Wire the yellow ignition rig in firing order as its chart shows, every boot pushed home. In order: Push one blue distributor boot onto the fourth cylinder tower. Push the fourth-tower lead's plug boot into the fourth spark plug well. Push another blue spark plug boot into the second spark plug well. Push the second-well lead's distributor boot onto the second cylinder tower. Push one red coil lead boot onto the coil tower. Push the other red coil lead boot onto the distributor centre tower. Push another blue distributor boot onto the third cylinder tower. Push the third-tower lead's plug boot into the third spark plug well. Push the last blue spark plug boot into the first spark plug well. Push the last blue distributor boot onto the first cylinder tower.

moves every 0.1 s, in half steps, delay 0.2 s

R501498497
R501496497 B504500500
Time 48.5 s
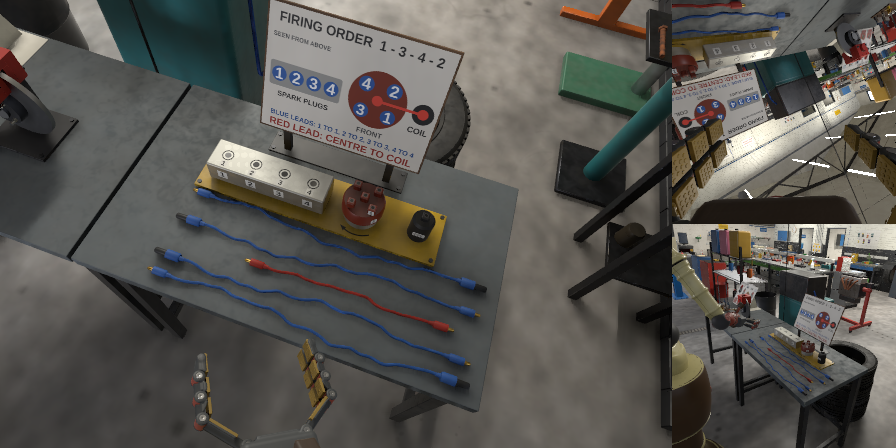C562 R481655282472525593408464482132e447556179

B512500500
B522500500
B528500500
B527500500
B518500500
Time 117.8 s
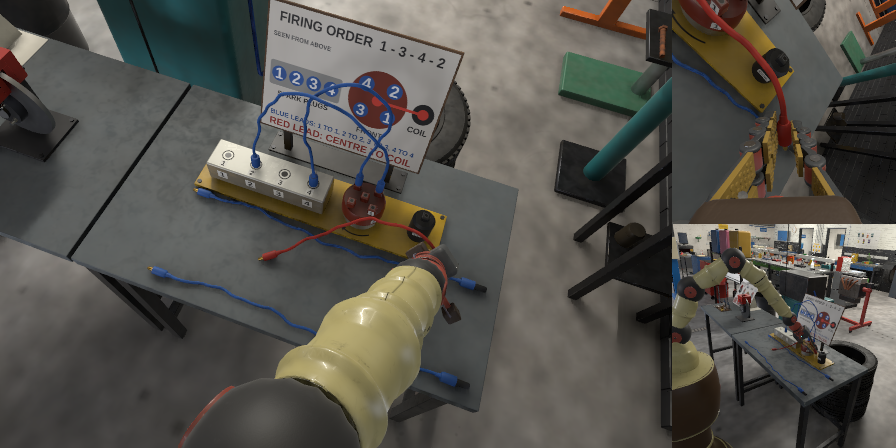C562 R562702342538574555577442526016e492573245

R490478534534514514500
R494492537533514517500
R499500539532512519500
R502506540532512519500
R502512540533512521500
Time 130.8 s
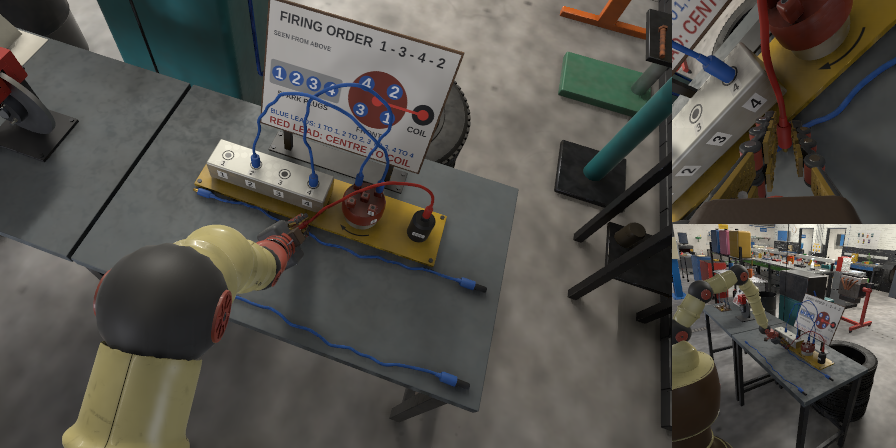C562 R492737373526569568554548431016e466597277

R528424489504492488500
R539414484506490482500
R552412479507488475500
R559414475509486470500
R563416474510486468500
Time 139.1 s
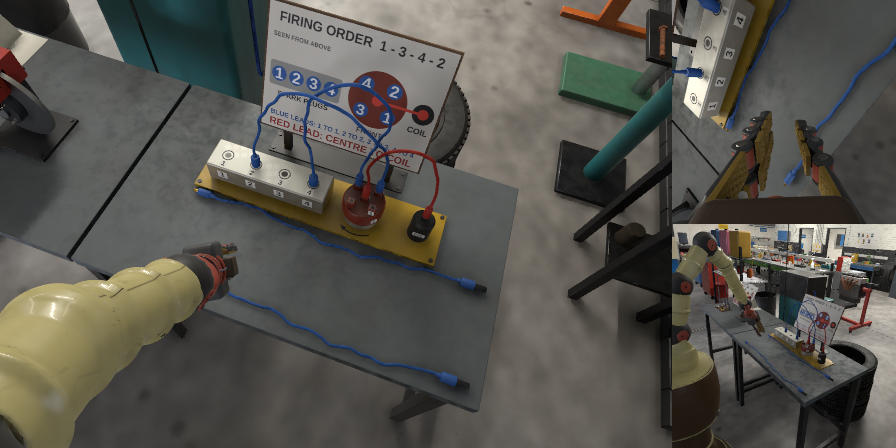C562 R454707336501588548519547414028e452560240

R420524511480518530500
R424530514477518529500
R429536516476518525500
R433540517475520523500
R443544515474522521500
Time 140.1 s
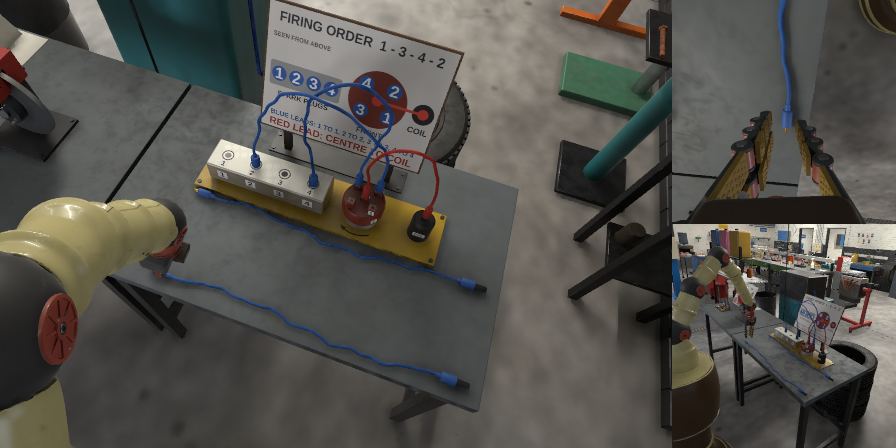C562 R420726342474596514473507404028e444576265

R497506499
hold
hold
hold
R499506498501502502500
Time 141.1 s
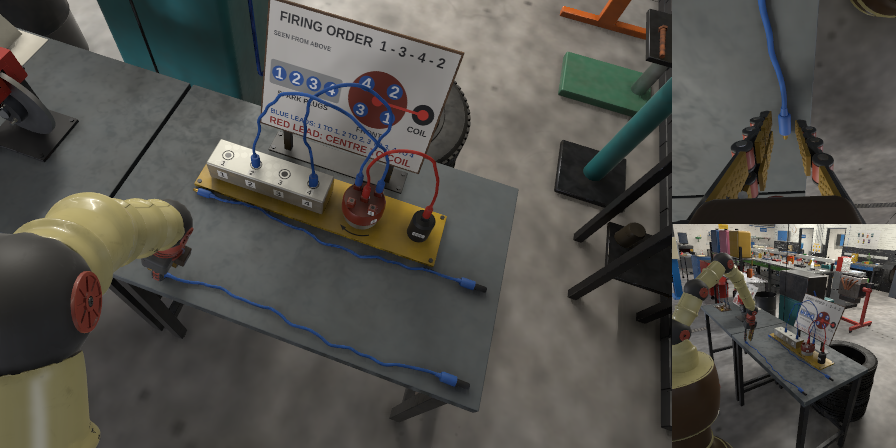C562 R417737343471595510466499406028e443585274

R494518500
R497508497
hold
hold
hold
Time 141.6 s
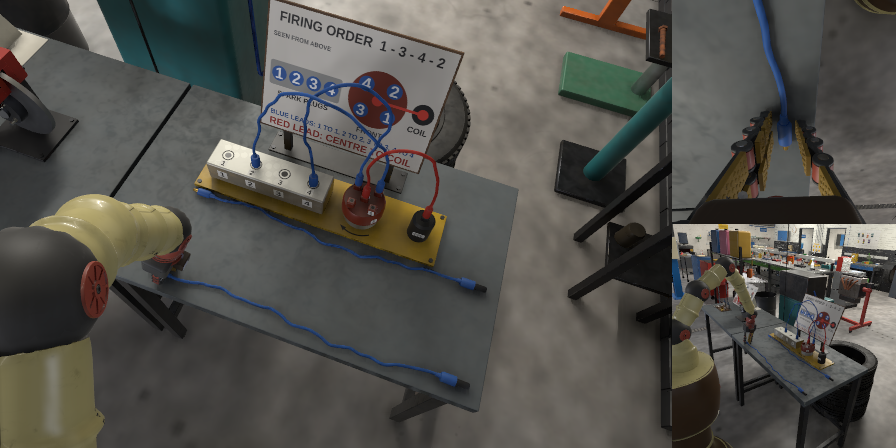C562 R415742344471595510466499406028e442589277

R501498497
R501498497501502502472
hold
R501498497500500500500
hold
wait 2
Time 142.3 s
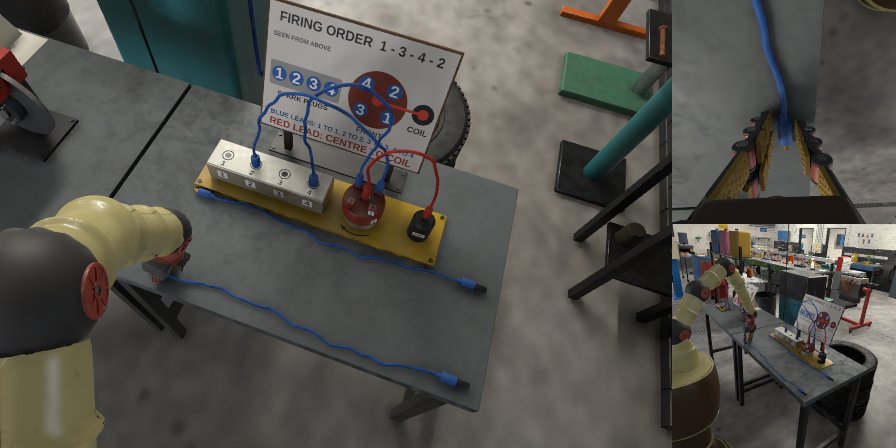C562 R415742344470595511465499406024e442589276

hold
hold
hold
hold
hold
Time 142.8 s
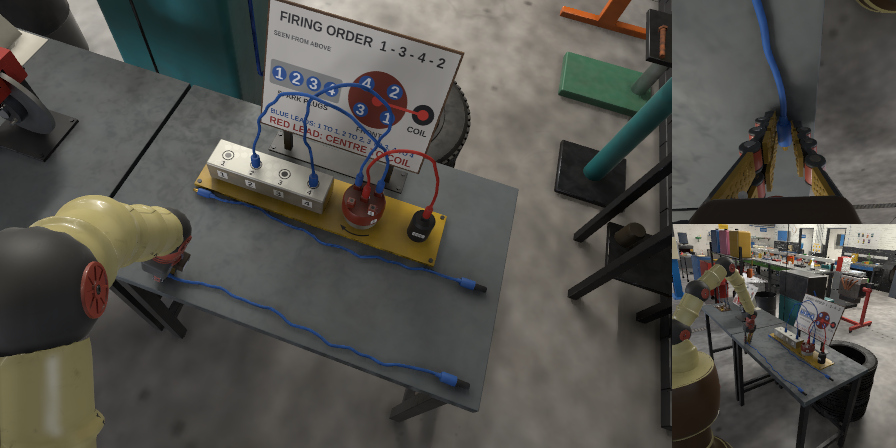C562 R415742344471595510465499406017e442589277

hold
R501486497
R501472497
R499448498502496499500
R496430500502492499500
R491412504506484498500
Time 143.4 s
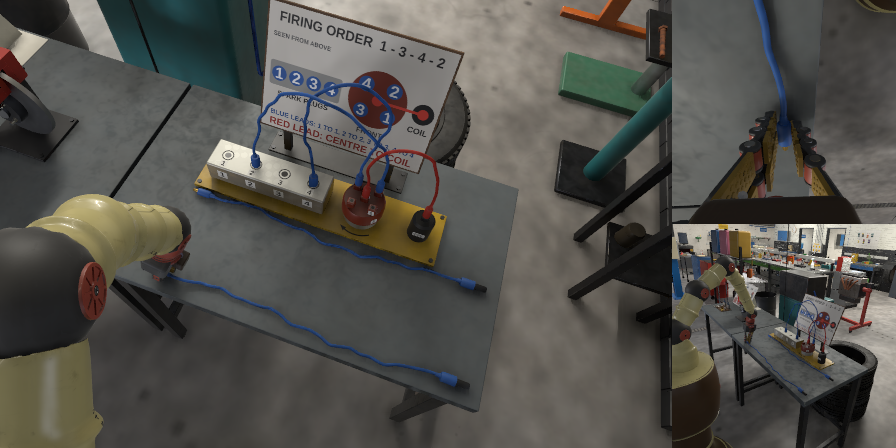C562 R415739344471595510465499406016e442586274

R488404507507476495500
R482400510510470494500
R479398513512468493500
R479398513514466492500
R479398513513464490500
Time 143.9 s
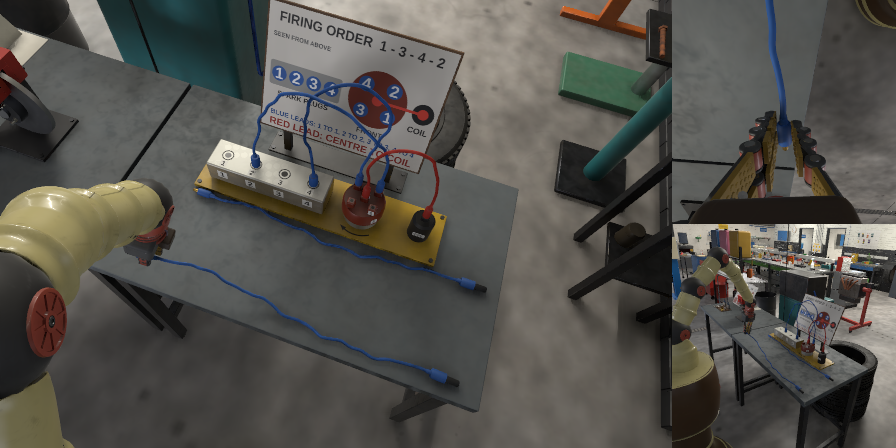C562 R411716346472595512484507402016e440573262

R479400513514464488500
R479400513514466488500
R479400513514466488500
R479398513514466486500
R479398513515468485500
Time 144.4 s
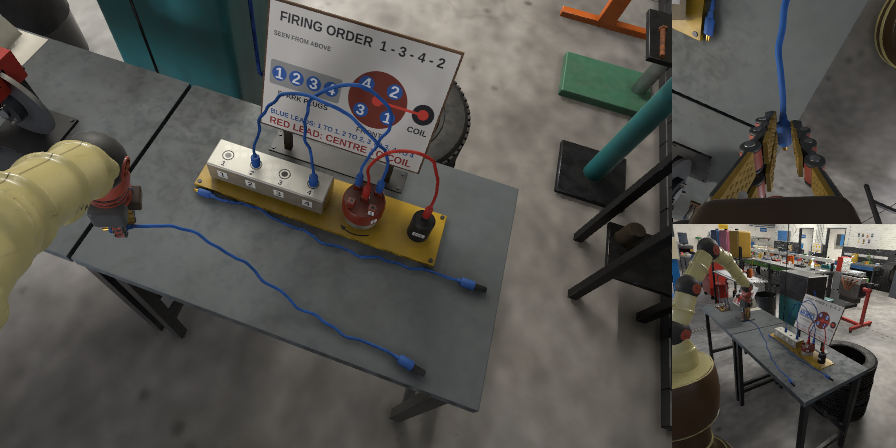C562 R406693349476596516513519403016e439566253

R479398513515470483500
R479396513515470483500
R479394513516468482500
R479396513516470480500
R478392514518472480500
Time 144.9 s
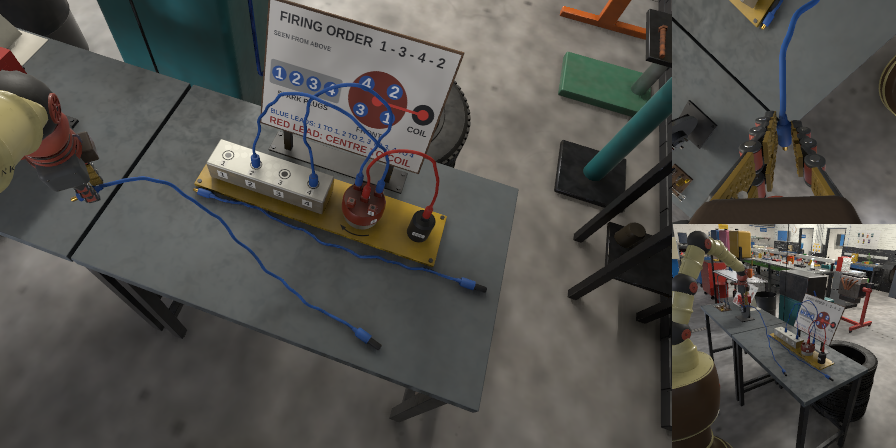C562 R400667353484596523544527414016e436559243

R478390514518472480500
R478388514517472478500
R473388509519474477500
R470390506519476477500
R467388499519476477500
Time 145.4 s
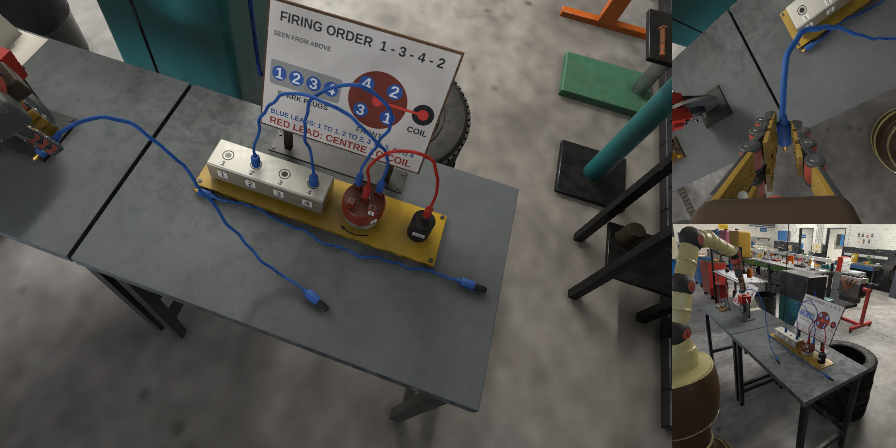C562 R394639358494594534569529434016e434555235

R465388495518476475500
R469390489518478475500
R477396481515480474500
R497408471513482473500
R518420464510484472500
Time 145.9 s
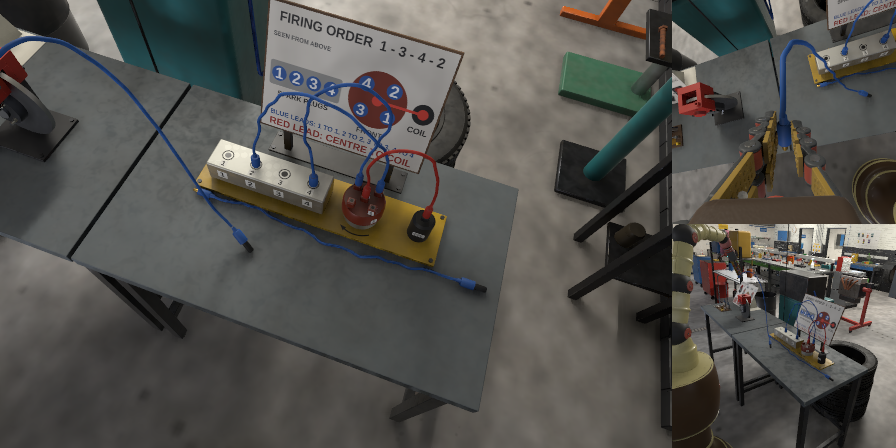C562 R385609357506586550588519457016e430553228

R538440461507486471500
R549458462503484471500
R549476473499480472500
R545488483497476473500
R543496493499474472500
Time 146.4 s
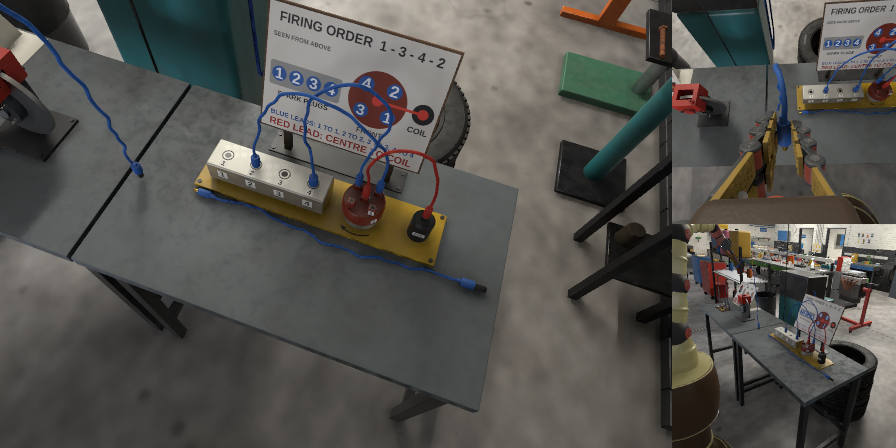C562 R390593350517580557596500471016e432550220

R546500496500472474500
R559500497503472475500
R575502497505472474500
R588508498507476475500
R595516500508480477500
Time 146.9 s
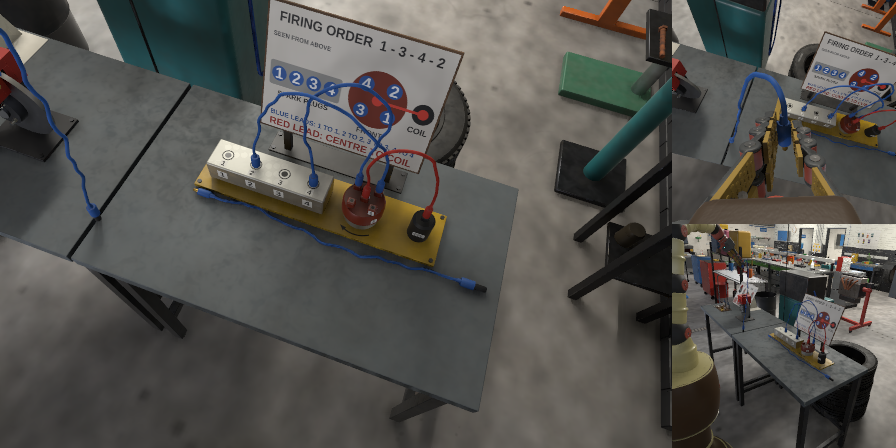C562 R403593349521576562597477494016e438547212

R599526504509484479500
R600538506510486483500
R598548507508490488500
R598554507508494492500
R596558508509498496500
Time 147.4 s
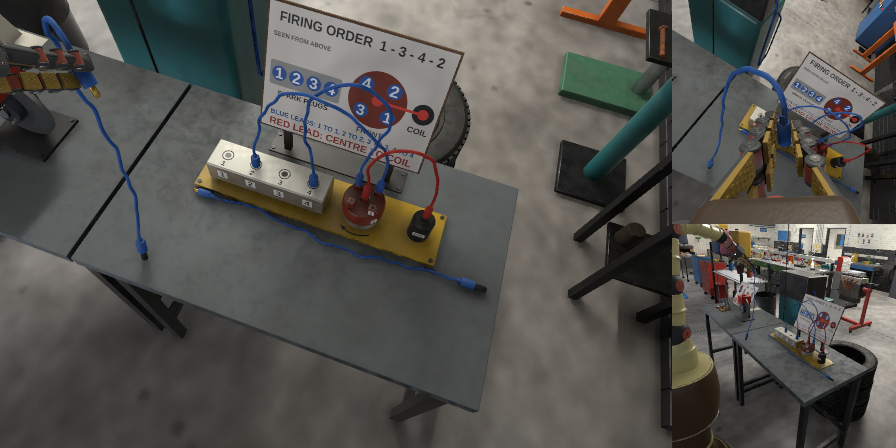C562 R427599351523566571590458510016e446545202

R594562507509502501500
R591566506508504503500
R588570504506504508500
R586574503505504513500
R583578502505506517500
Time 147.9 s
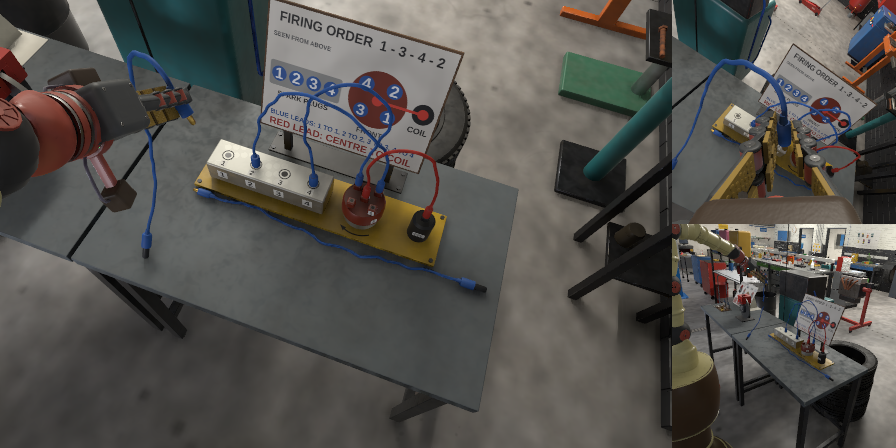C562 R452616354523561576589455509016e449545200

R580582499506508519500
R578582500505508522500
R578582500504510526500
R581582501505510528500
R580582504507512527500
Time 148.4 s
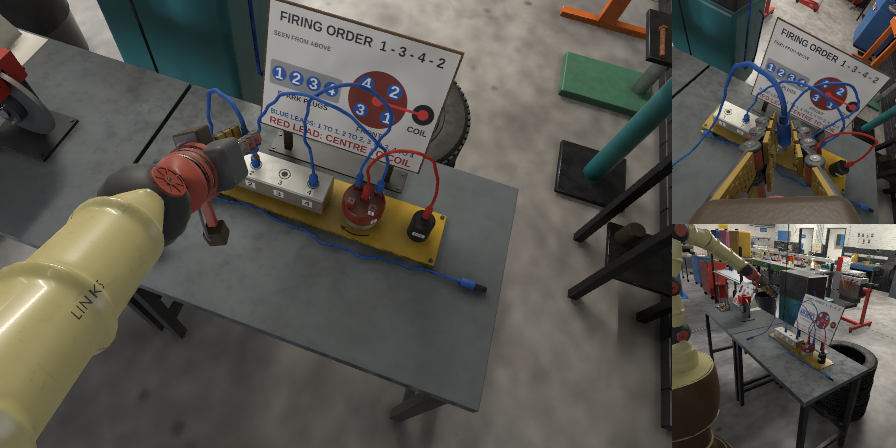C562 R473637355517561578595469503016e452547208

R578580505507512527500
R573580509511514528500
R566584514513514525500
R560588520516516522500
R556590526517516519500
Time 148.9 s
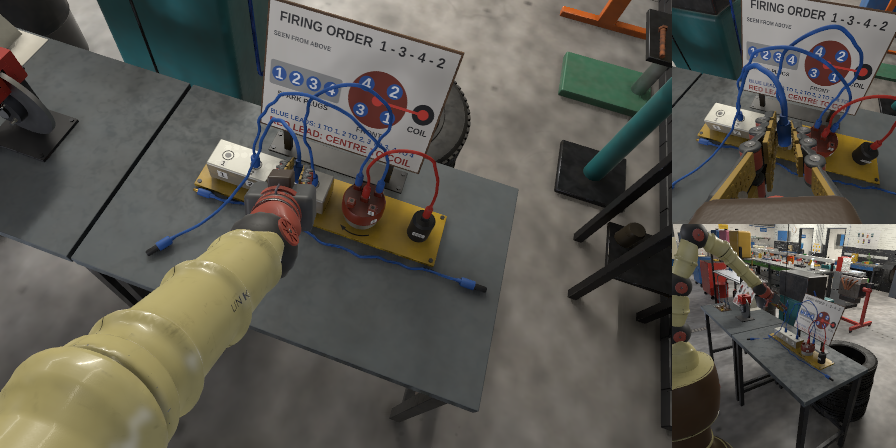C562 R493660357510560580600494492016e461551224

R555592529519518514500
R555592529519518509500
R554590532520518502500
R549586536519518494500
R544582543518516486500
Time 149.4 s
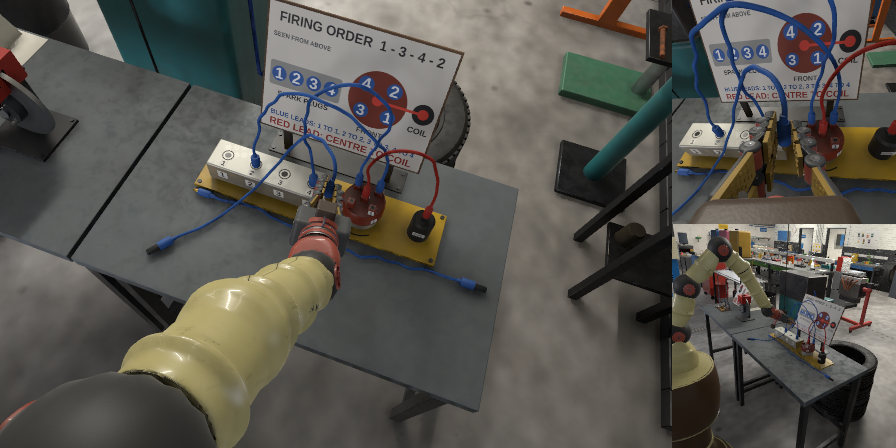C562 R509687366514548587597512478016e476570251

R536574546516514480500
R527560543513510479500
R519544535510506483500
R509528522508504488500
R504514509503502492500
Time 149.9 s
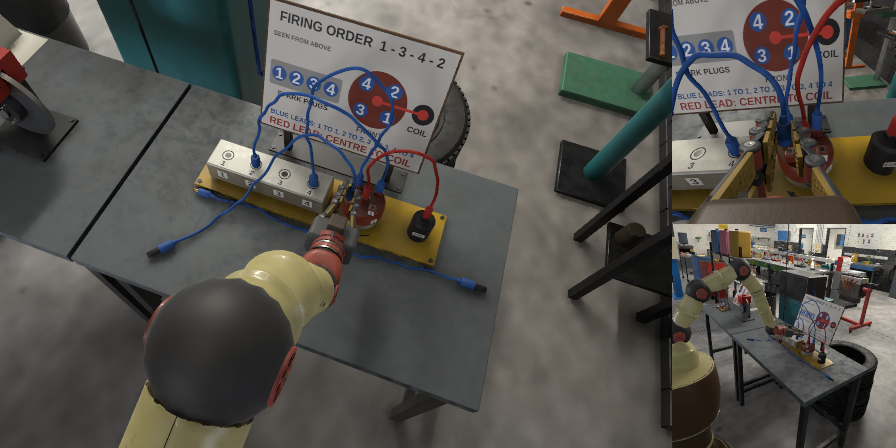C562 R519705376528534590595505469016e481589267

R499504503
Re496520500
hold
hold
hold
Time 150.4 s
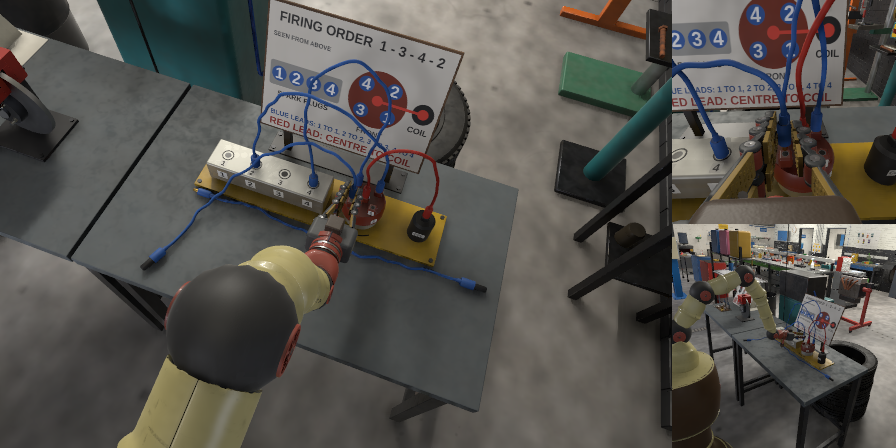C562 R520710380532530590594500467016e481596272

hold
hold
hold
hold
hold
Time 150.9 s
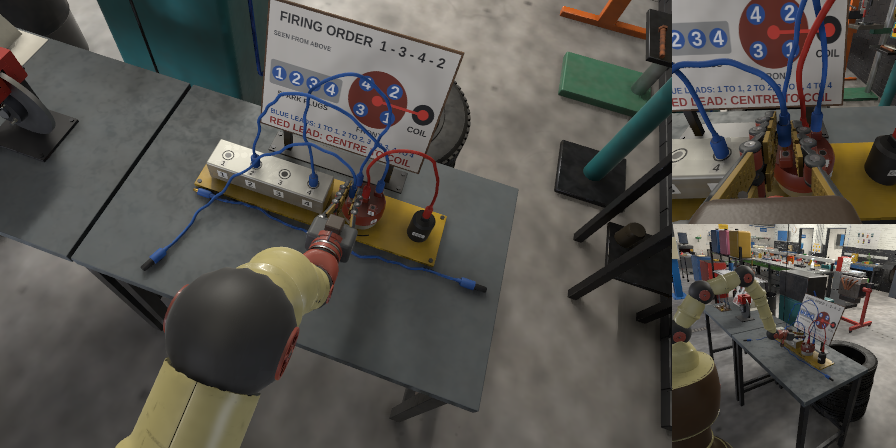C562 R520710380532530590594500467016e481596272

hold
R503500497503500501500
R503504497
R501510497
R502514499
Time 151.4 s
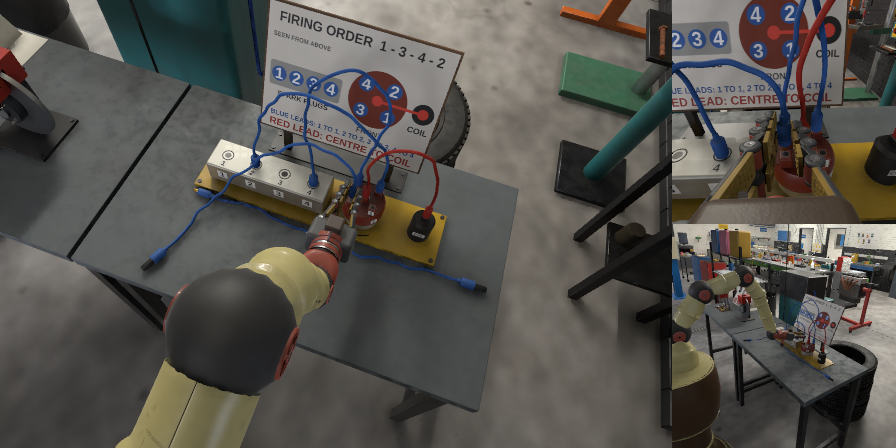C562 R520711380532529590594500467016e482597272

R501518497
R500518496
R500522496
R500526494496500502500
R500522494
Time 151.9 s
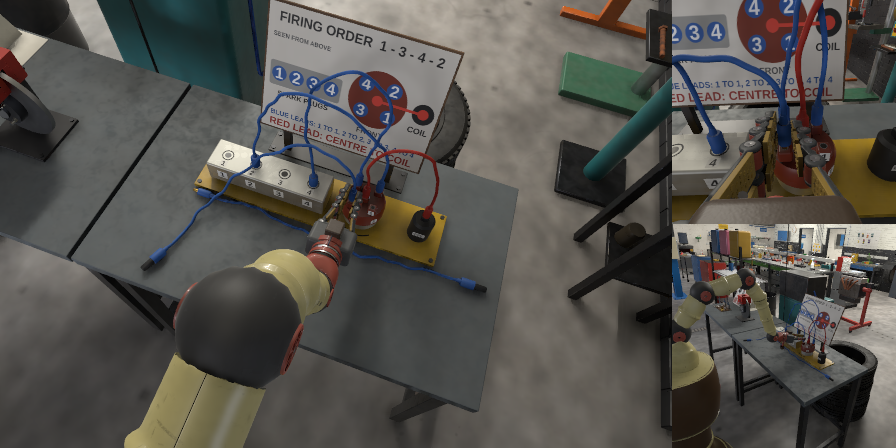C562 R520714380532528591594500467016e482600274

R500524494
hold
hold
R500504496496500502500
R501494497498500501500
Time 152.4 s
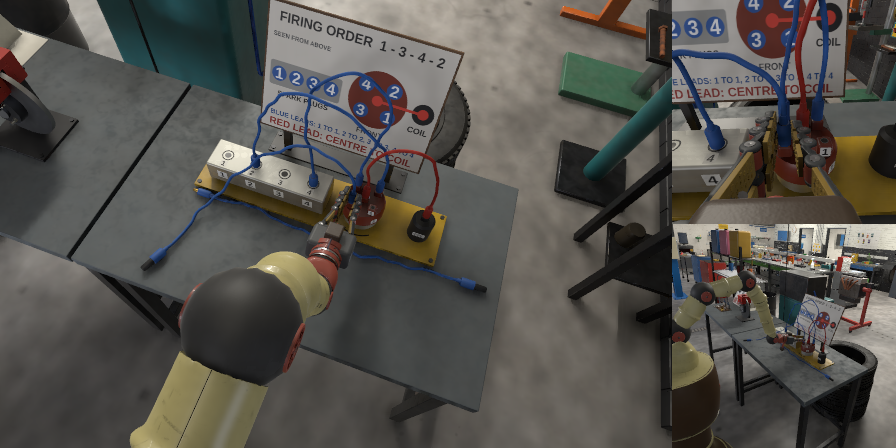C562 R520717380532528591594500467016e483602275

R501492497
hold
hold
hold
R500492496502500499512
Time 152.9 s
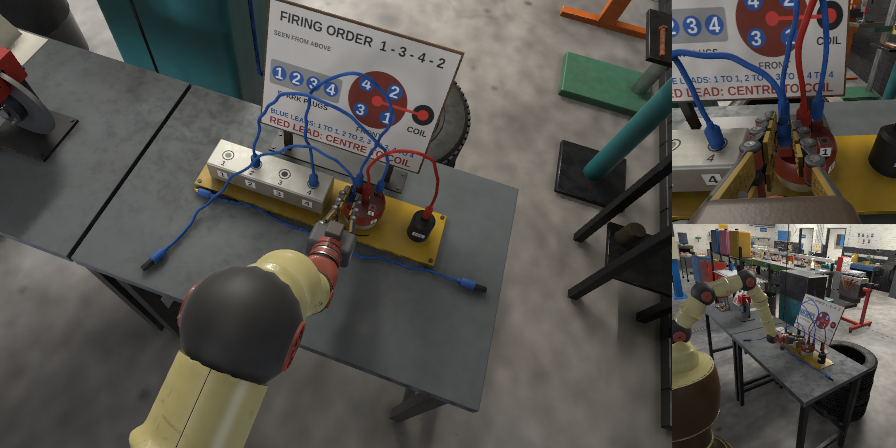C562 R520716380531529590594500467016e482601274

hold
hold
hold
hold
hold
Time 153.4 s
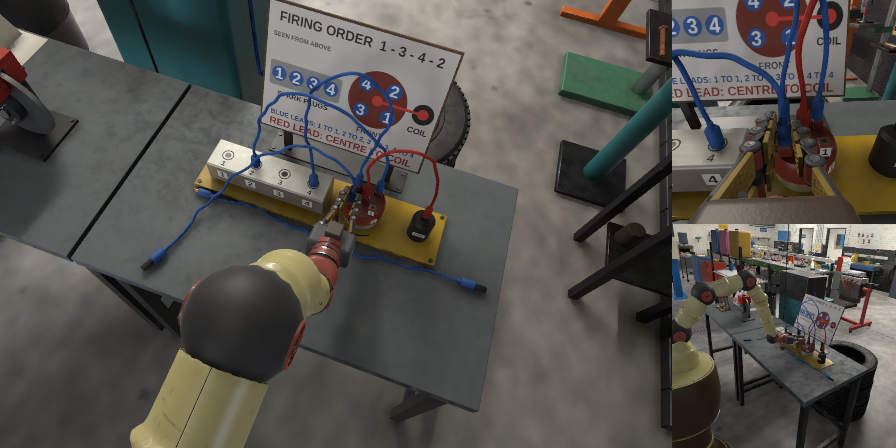C562 R520716380532529590594500467018e482601274

hold
hold
hold
R501496497
hold
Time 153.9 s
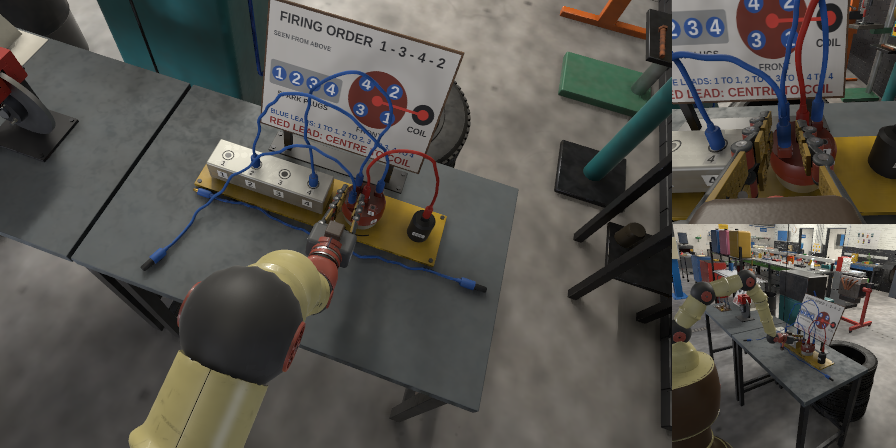C562 R520716380532528591594500467028e482601274

hold
R497494488500500500504
R493490477501500502500
R485482465498500505500
R478478457497500508500
R467474451493498514500
R457476449489496520500
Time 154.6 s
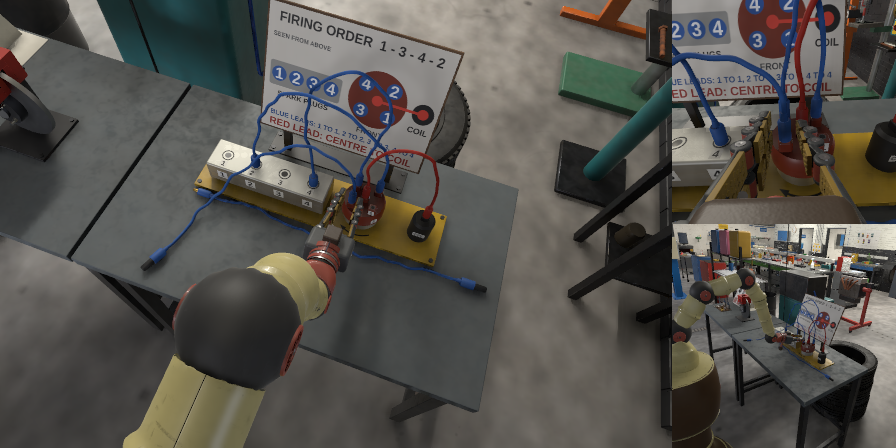C562 R518715376531530590594501467032e482598272

R451470451485496526500
R446472453480496530500
R442470455478496531500
R437472453475498530500
R431474453473500529500
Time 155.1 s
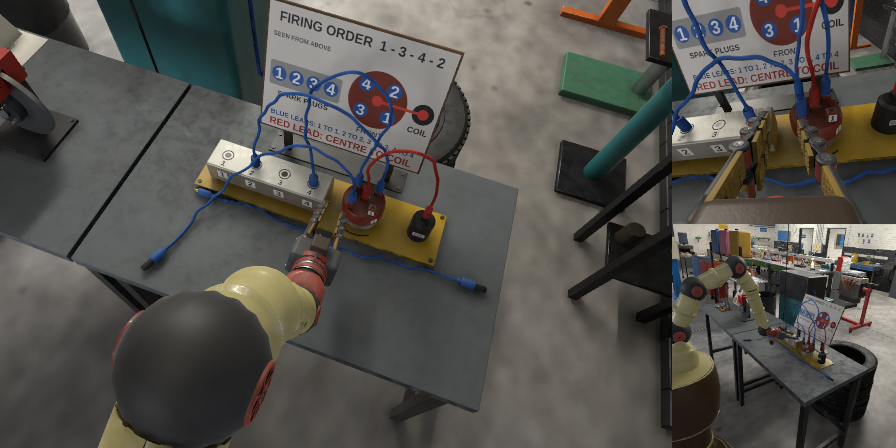C562 R507709363522544587594515469032e476582261

R424476458471500525500
R416482470467500520500
R409490484466500516500
R402498498466500512500
R396504506466502506500
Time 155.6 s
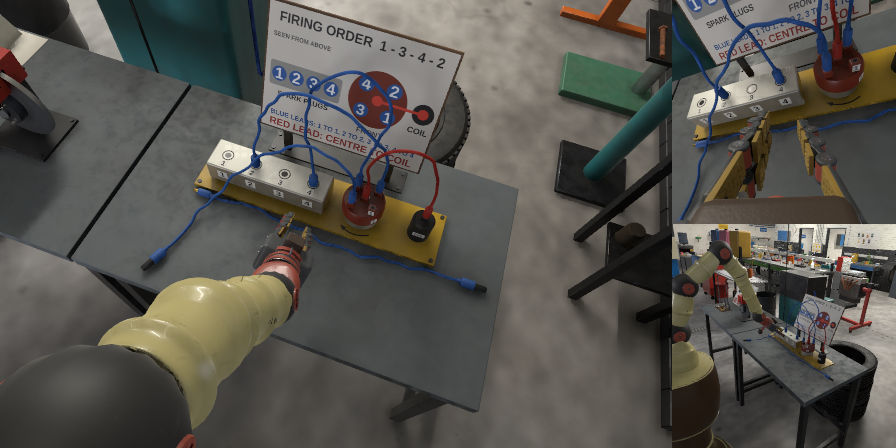C562 R485703352508570571588528462032e464566247

R391506513466502501500
R387506514468504500500
R386512513468504500500
R388514512468504502500
R393516514467506505500
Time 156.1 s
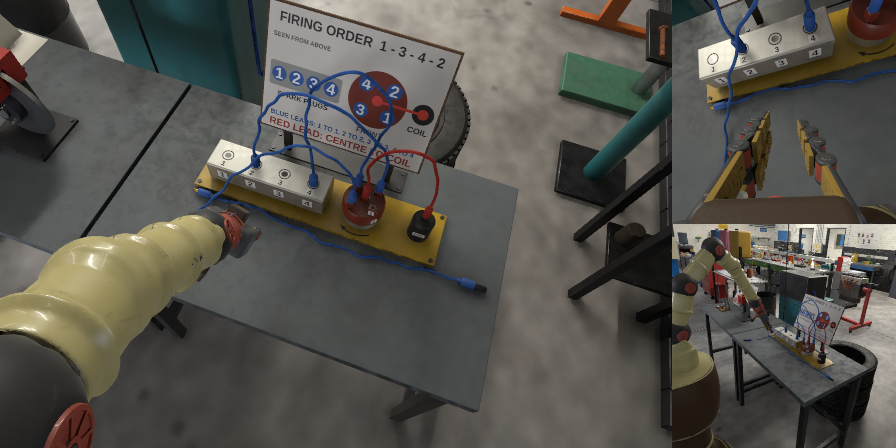C562 R461705355507587549587519454032e453566250

R398520516466506507500
R406530518466506512500
R413536519466506516500
R421540518466506518500
R429542512467506520500
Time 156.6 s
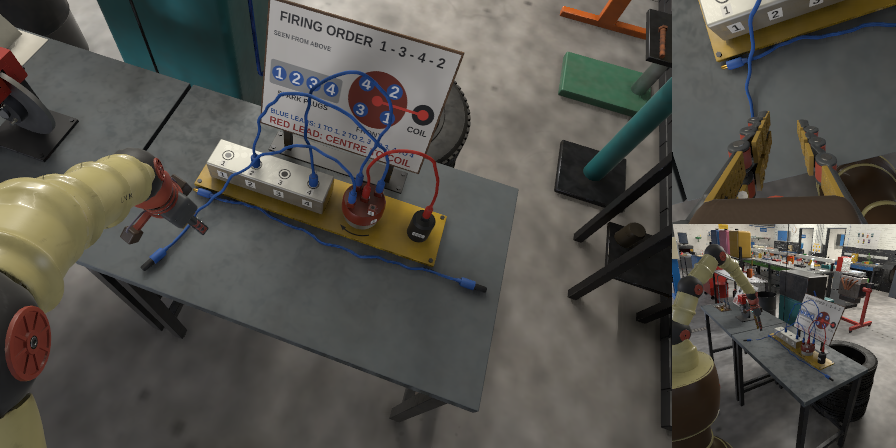C562 R434711359506598520583506445032e441575264

R442546507470506521500
R454548499470508521500
R470546495474508520500
R484542492477506518500
R492530490484504513500
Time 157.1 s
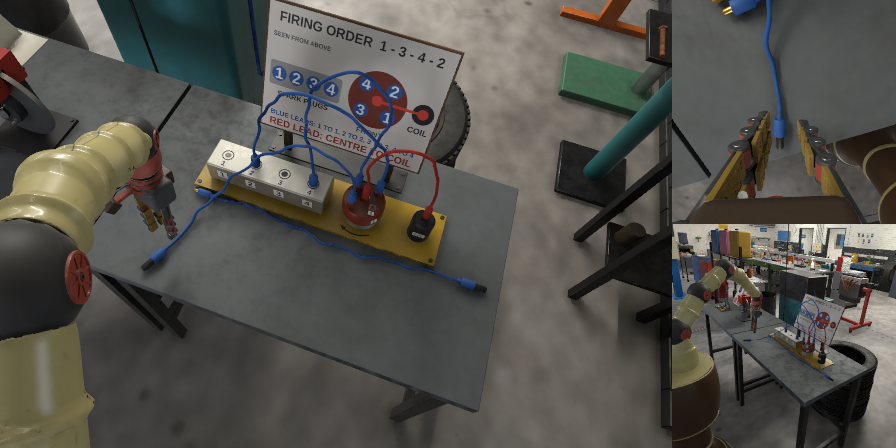C562 R415724362490599488579500438032e436598284

R497518493490502508500
R498506494
hold
R501496497501500502500
R501496497
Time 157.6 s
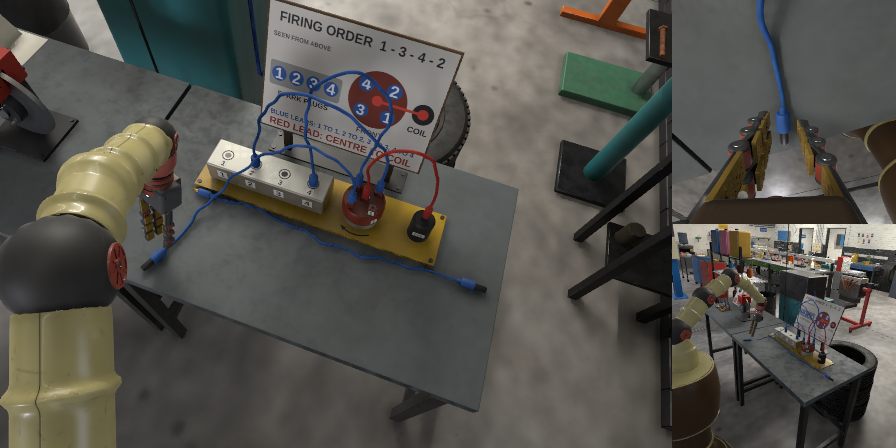C562 R413731361482596477577499437032e438605288

hold
R501498497
R498506496500502500500
R497516493
R493530488499502498500
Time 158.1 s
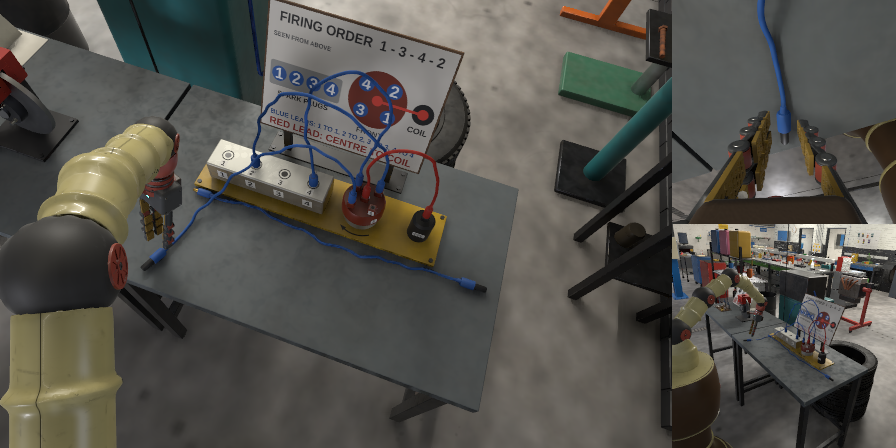C562 R413731360481596477577500437032e438606288

R492538486
R490540487500502500500
R494532490
R496520491
R500508494
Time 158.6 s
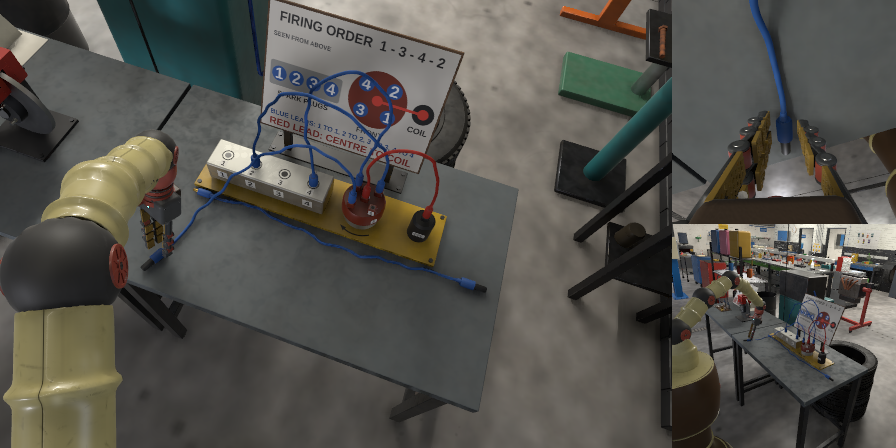C562 R411739359482596477576499435032e436610290

R500500496
hold
hold
hold
R500498496500500500468
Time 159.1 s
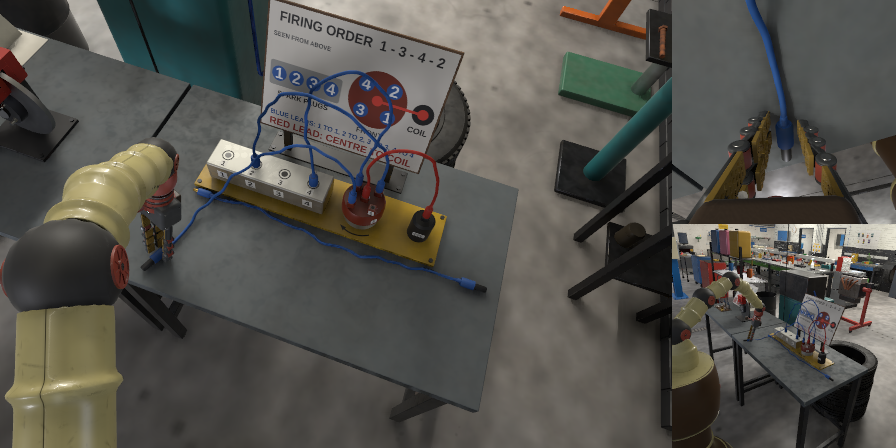C562 R411742358481596478576500435032e436611290

hold
hold
hold
hold
hold
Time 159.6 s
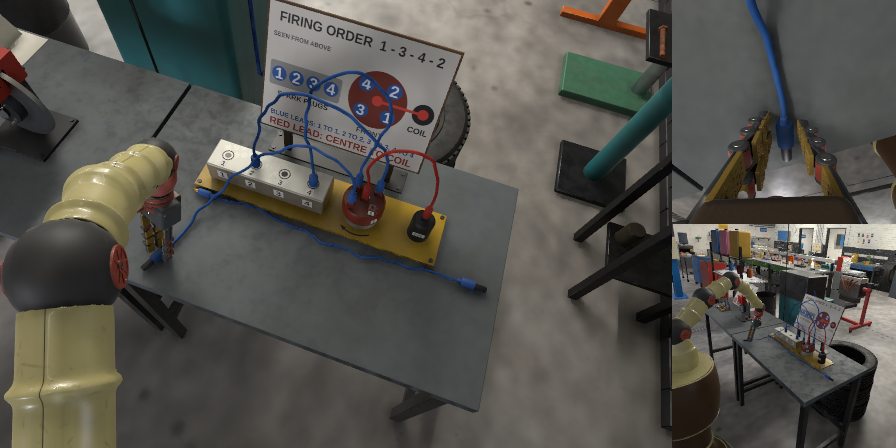C562 R411742358481596478576500435031e436610290

hold
hold
hold
hold
hold
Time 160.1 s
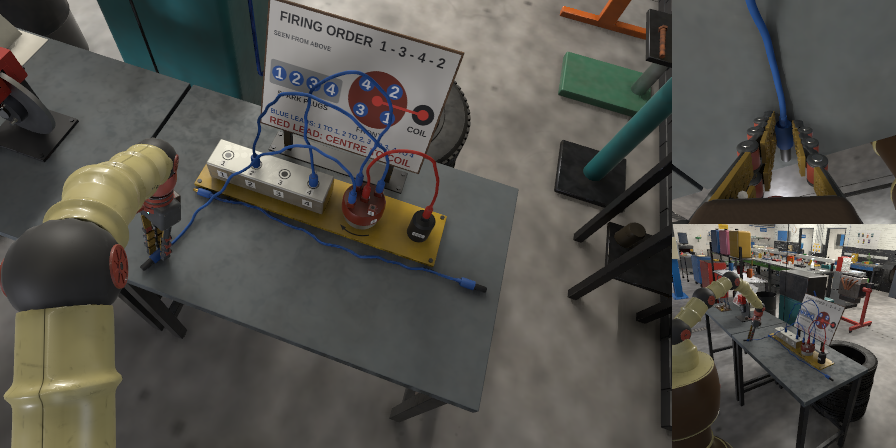C562 R411742358481596478576500435020e436611290

hold
R501486497
R501470497
R506450500503500503500
R513436499509500505500
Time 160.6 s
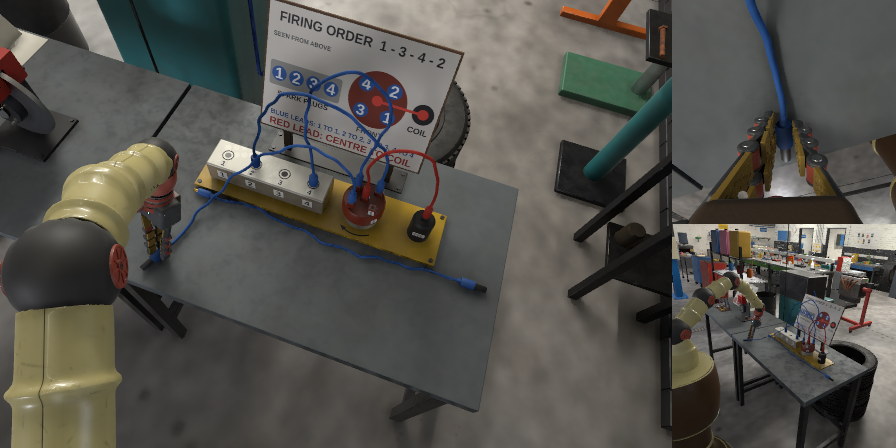C562 R411741358481596478576499435019e436610290

R522430502516500508500
R530428505522498510500
R537434506529498512500
R542440508535498511500
R545442509538500508500
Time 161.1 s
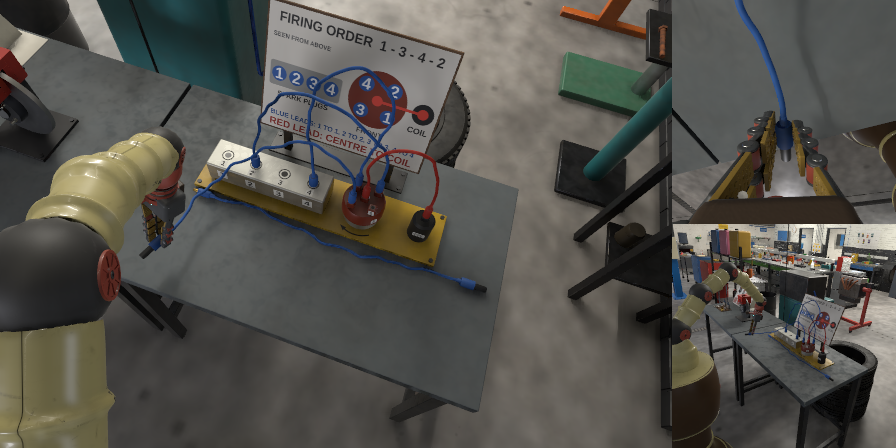C562 R416725359475596490576513436019e441596282

R546440511540500503500
R548444512540500497500
R548448512538500493500
R553456519537500489500
R557462524537502485500
